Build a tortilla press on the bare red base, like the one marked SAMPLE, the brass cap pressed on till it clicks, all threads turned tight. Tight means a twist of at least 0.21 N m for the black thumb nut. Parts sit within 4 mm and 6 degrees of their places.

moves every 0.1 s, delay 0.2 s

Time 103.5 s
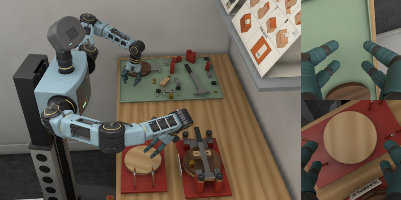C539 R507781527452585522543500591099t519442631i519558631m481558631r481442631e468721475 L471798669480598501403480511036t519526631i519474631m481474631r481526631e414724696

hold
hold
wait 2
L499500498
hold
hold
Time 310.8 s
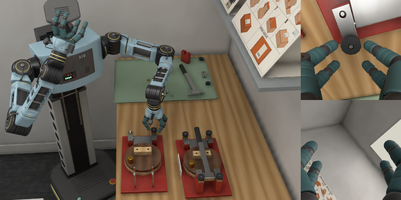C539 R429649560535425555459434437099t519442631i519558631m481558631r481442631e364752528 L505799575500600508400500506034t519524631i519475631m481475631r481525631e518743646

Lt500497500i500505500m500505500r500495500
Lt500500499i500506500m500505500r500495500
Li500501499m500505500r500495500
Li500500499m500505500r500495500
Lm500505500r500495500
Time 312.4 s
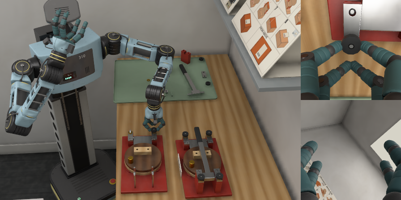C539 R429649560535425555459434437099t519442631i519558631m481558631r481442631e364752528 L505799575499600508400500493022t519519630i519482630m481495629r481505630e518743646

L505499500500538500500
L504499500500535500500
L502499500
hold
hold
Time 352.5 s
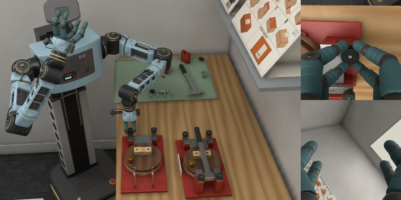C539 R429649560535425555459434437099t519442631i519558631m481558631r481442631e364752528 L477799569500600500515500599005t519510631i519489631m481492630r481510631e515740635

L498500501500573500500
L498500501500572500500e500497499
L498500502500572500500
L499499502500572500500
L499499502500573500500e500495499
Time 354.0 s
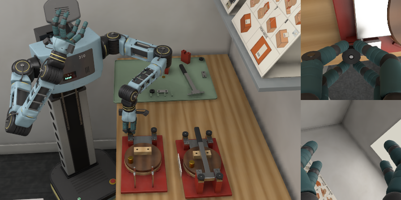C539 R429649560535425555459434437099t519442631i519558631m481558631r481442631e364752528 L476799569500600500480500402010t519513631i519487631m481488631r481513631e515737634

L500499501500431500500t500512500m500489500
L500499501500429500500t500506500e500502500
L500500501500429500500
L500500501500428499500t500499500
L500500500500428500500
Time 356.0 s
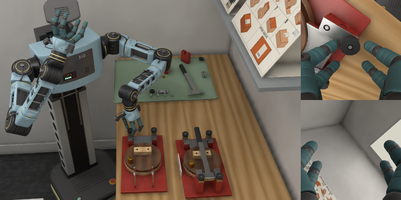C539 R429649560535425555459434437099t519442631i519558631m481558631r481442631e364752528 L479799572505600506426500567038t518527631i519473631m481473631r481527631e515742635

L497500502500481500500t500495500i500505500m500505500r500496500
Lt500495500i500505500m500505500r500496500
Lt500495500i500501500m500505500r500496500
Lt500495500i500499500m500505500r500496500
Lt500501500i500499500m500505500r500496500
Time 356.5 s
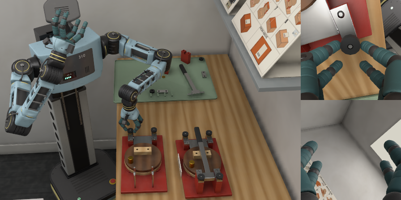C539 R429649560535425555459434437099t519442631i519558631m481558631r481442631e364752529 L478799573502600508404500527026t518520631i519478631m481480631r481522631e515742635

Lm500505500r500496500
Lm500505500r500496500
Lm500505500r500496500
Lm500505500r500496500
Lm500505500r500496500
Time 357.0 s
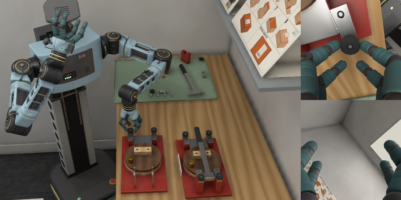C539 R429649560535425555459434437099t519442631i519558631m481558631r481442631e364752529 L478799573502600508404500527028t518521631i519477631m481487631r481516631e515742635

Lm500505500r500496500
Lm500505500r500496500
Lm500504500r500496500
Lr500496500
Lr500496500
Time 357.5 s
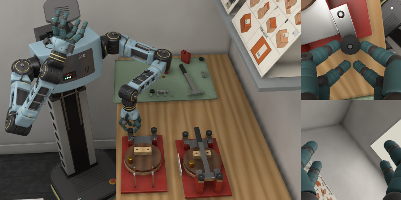C539 R429649560535425555459434437099t519442631i519558631m481558631r481442631e364752528 L478799573502600508404500527028t518521631i519477631m481494631r481510631e515742635

Lr500495500
Lt500493498i500511497m500510495r500491496
Lt500497500i500503500m500502500r500497500
Lt500499500i500503500m500504499r500496499
Lt500490497i500516495m500516492r500484492
Lt500482492i500529487m500528482r500472482
Lt500478489i500534481m500533475r500467476
L501499500500508500500i500534482m500532476r500468477
L503499499500528500500t500478490m500533476r500467477
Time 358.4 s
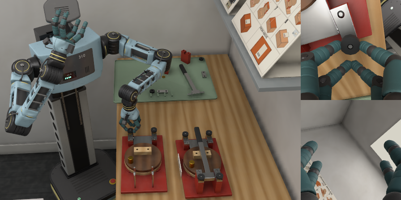C539 R429649560535425555459434437099t519442631i519558631m481558631r481442631e364752528 L478799573502600508404500527022t518518630i519480631m481496631r481506631e515743635

L505499498500539500500
L504499499500530500500
L501498500500515500500
hold
hold
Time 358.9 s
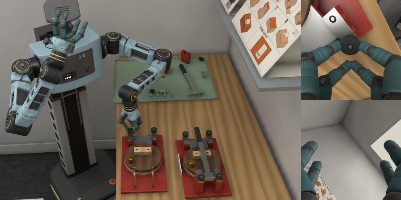C539 R429649560535425555459434437099t519442631i519558631m481558631r481442631e364752528 L479799572505600507420500560021t518518630i519480631m481496631r481506631e515742635

hold
L502499498500524500500
L504499495500548500500e500495498
L504499492500565500500e501492499
L503498491500566500500
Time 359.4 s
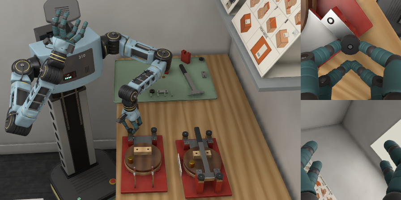C539 R429649560535425555459434437099t519442631i519558631m481558631r481442631e364752528 L480799572506600506431500573021t518518630i519480631m481496631r481506631e515741634

L501498494500547500500
L499499497500524500500
hold
hold
hold
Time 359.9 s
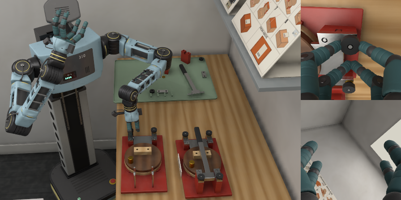C539 R429649560535425555459434437099t519442631i519558631m481558631r481442631e364752528 L481799569509600501495500600021t518518630i519480631m481496631r481506631e515740634

L498498497500524501500
L497498494500549501500
L495498492500566500500e500496499
L493498492500566500500e500496499
L494498495500547500500e500496499
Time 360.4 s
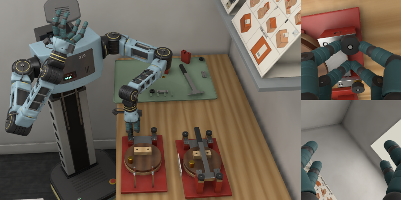C539 R429650560536425555459434437099t519442631i519558631m481558631r481442631e364752528 L481799567508600497530500595021t518518630i519480631m481496631r481506631e515739635

L496498498500525500500
hold
hold
hold
L495498500500521500500
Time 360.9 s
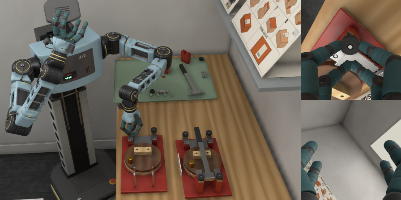C539 R429649560536425555459434437099t519442631i519558631m481558631r481442631e364752528 L480799565506600494574500568021t519518630i519480631m481496631r481506631e515738634

L492498499500541500500
L490498498500555500500
L490498499500556500500
L492498500500541500500
hold
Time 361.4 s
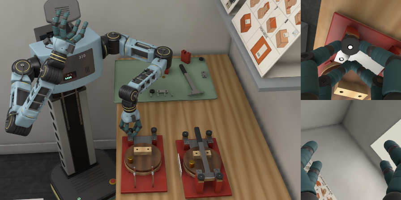C539 R429649559536425555459434437099t519442631i519558631m481558631r481442631e364752528 L478799564502600492596500527021t519518630i519480631m481496631r481506631e515739635

hold
hold
hold
L499499501501492500500e499498497
L500499502501484500500t499484493i500527487m500526483r500474484
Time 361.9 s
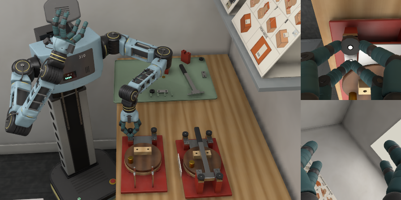C539 R429649560536425555459434437099t519442631i519558631m481558631r481442631e364752528 L477799564500600491600500502022t520518630i519480631m481496631r481506631e515739635

L500499502500485500500t500494498i500510497m500509496r500491496
L499498501500491500500t500501500i500499500m500499500r500501500
L499498501t500503500i500496500m500497500r500503500
L499499501t500504500i500494500m500495500r500505500
Lt500511500i500488500m500480499r500518499
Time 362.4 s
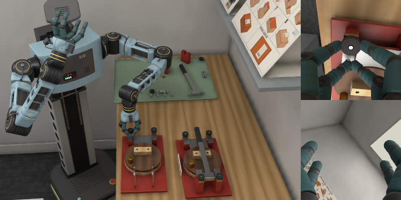C539 R429649560535425555459434437099t519442631i519558631m481558631r481442631e364752528 L477799564501600492598500518025t519520631i519479631m481494632r481508631e515738634

Lt500511500i500494500r500518500
Lt499505501i500499500
Lt499497501m500493500
hold
Lt500497500
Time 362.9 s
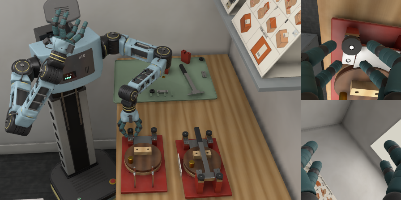C539 R429649560535425555459434437099t519442631i519558631m481558631r481442631e364752528 L477799564501600492598500518044t519531631i519472631m481475631r481525631e515738634

L499498501
L500494501
L500484501
L500473501
L499467501
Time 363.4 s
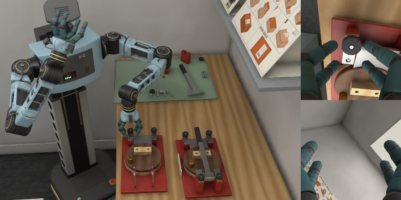C539 R429649560535425555459434437099t519442631i519558631m481558631r481442631e364752528 L477798564501600492598500518038t519527631i519473631m481474631r481527631e515737634

L499467501
L499478501
L499489501
hold
hold
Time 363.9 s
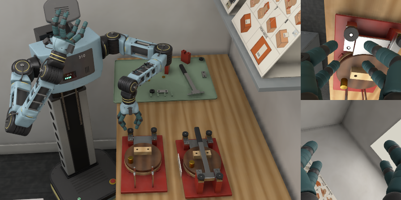C539 R429649560535425555459434437099t519442631i519558631m481558631r481442631e364752528 L477786564501600492598500518038t519527631i519473631m481474631r481527631e516733634

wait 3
L500500501
hold
hold
B502499500
B509495500
B519489500
B528484500
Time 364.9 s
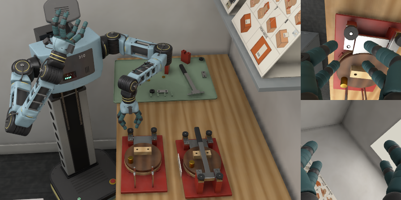C539 R429649560535425555459434437099t519442631i519558631m481558631r481442631e364752527 L477786564501600492598500518038t519527631i519473631m481474631r481527631e516733633

B536480500
B543476500
L499500500 B547473500
B549472500
B549472499
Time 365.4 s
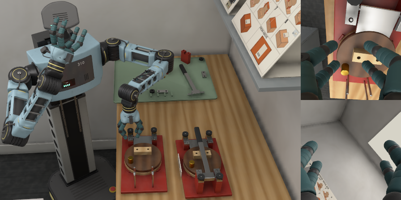C539 R431650537536425555459434437099t519442631i519558631m481558631r481442631e366752503 L480786542501600492598500518038t519527631i519473631m481474631r481527631e518733609

B547473499
B543475500
B538479500
B531483500
B522488500
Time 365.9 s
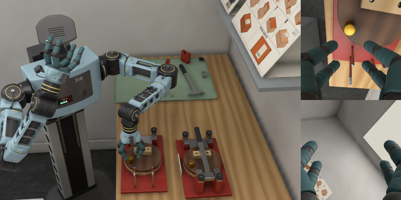C539 R433650507536424555459435437099t519442631i519558631m481558631r481442631e368752475 L481786512501600492598500518038t519527631i519473631m481474631r481527631e520733581

B513493500
hold
hold
hold
hold
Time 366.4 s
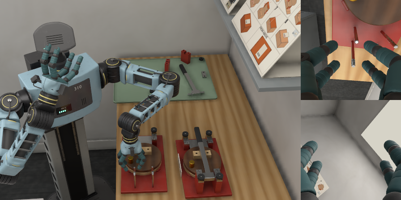C539 R434649498535424555459434437099t519442631i519558631m481558631r481442631e369752467 L482786502501600492598500518038t519527631i519473631m481474631r481527631e521733573

hold
hold
hold
hold
L511499514500493501500t500499500i500501500r500499500
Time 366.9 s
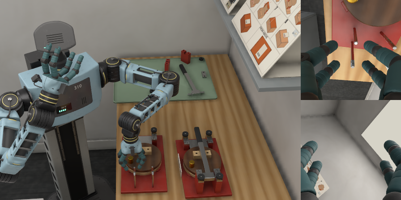C539 R434650498536424555459434437099t519442631i519558631m481558631r481442631e369752467 L483786503501600492598500518038t519527631i519473631m481474631r481527631e521733573

L524499527500485501500
L538500542500477502500
L546500553501473502500
L549499559501470502500
L549499562501470502500
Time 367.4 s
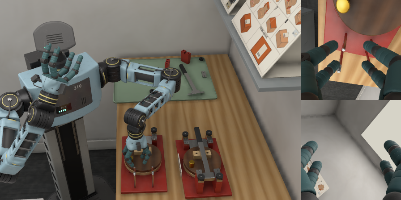C539 R434650498536425555459434437099t519442631i519558631m481558631r481442631e369752467 L491786512501600492593502536037t519526631i519473631m481474631r481526631e525734589

L546499564501470502500
L544500565502471502500
L542499567502471502500
L539499568502472502500
L537499570502472501500
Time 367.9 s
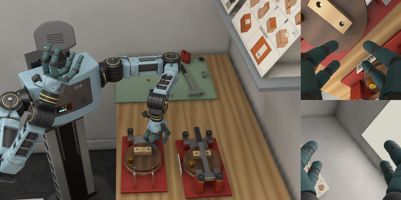C539 R434649499536425555459434437099t519442631i519558631m481558631r481442631e369752467 L512786540501600493568505573037t519526631i519474631m481474631r481526631e522733623

L534499571502473501500e462496560
L532499572501473501500e458498554
L529499573501474501500e454498548
L526499574501474501500e452498543
L524500575502475501500e453499536
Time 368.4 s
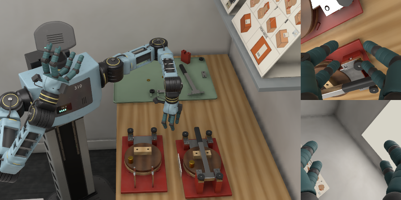C539 R434649499536425555459434437099t519442631i519558631m481558631r481442631e369752467 L528786571501600494532505595037t519526631i519474631m481474631r481526631e504731650

L521499576502474501500
L519499577502475501500
L516499578501475501500
L513499578501475501500e460499516
L510499579502475501500e465501512
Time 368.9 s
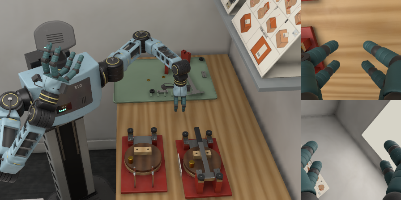C539 R434649499536425555459434437099t519442631i519558631m481558631r481442631e369752467 L538786604501600495494505600037t519526631i519474631m481474631r481526631e483730663

L507499579502475501500
L505499579502475501500
L502499579501475500500
L499499580501475500500
L496499580502475500500e481501503
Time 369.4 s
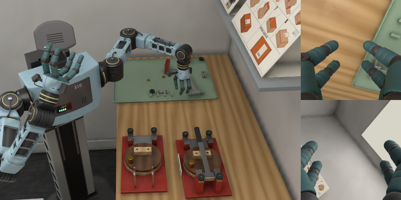C539 R434649499536425555459434437099t519442631i519558631m481558631r481442631e369752467 L542786638500600497457503590037t519526631i519474631m481474631r481526631e469730667

L493499580502475501500
L490499579502476501500e490506501
L487499579502476500500e495527500
L484499578502475500500e500529500
L480501577501474501500
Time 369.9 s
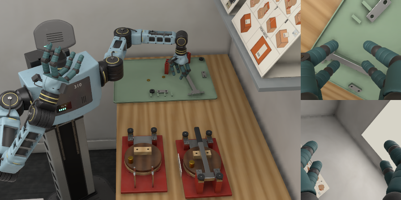C539 R434650499536425555459434437099t519442631i519558631m481558631r481442631e369752467 L540785673500600498427502569037t519526631i519474631m481474631r481526631e463733668

L477501576502474501500
L475500575502474500500
L475499572502475500500
L478504559502480500500
L484508543502485501500
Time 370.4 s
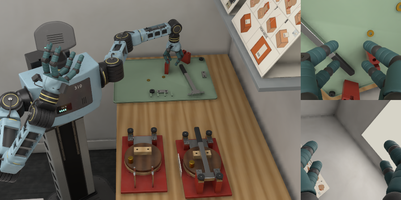C539 R434649499536425555459434437099t519442631i519558631m481558631r481442631e369753467 L531786707500600498407501536037t519526631i519474631m481474631r481526631e467736667

L491508525
L496504511502496500500
hold
hold
L499499500
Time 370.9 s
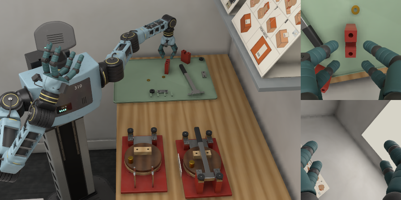C539 R434649499536425555459434437099t519442631i519558631m481558631r481442631e369753467 L526788721500600499402500519037t519526631i519474631m481474631r481526631e473736666

hold
hold
hold
hold
hold
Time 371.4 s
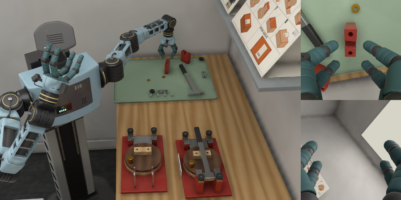C539 R434649499536425555459434437099t519442631i519558631m481558631r481442631e369753467 L526788722500600500402500519037t519526631i519474631m481474631r481526631e473736666

L498499499
hold
L499499499
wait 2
L499511499
L499524499500501500500
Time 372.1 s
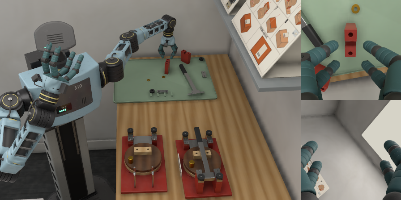C539 R434649499536425555459434437099t519442631i519558631m481558631r481442631e369753467 L526788721500600500402500519037t519526631i519474631m481474631r481526631e472736666

L499531499
L500530499
L500523499
L499516499t500494500i500505500m500505500r500494500
L499509500
